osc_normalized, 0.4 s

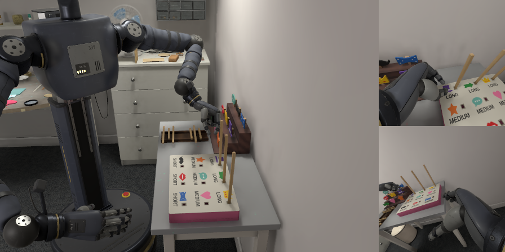R 545 -212 125, -39 80 -46, 88 47 8, 96, tips 15 -12 123, 21 106 124, 4 106 125, -13 107 122, -28 104 102. L 473 300 149, 48 -40 -78, -63 -78 2, 2, tips 15 -34 125, 16 -60 126, 6 -44 74, -10 -40 66, -21 -39 60. Base. Camera 1164 -497 719, -64 62 -46, 70 71 -1

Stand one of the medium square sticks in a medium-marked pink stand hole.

[0.000, 0.000, 0.000, 0.000, 0.000, 0.000, -1.00, 0.000, 0.000, 0.000, 0.000, 0.000, 0.000, 0.000, 0.000, 0.000, 0.000, 0.000, 0.000, 0.000, 0.000, 0.000, -0.318, 0.146, -0.028, 0.305, 0.352, -0.021, 0.94, 0.000, 0.000, 0.000, 0.000, 0.000, 0.000, 0.000, 0.000, 0.000, 0.000, 0.000, 0.000, 0.000, 0.000, 0.000, 0.000, 0.000, 0.000]
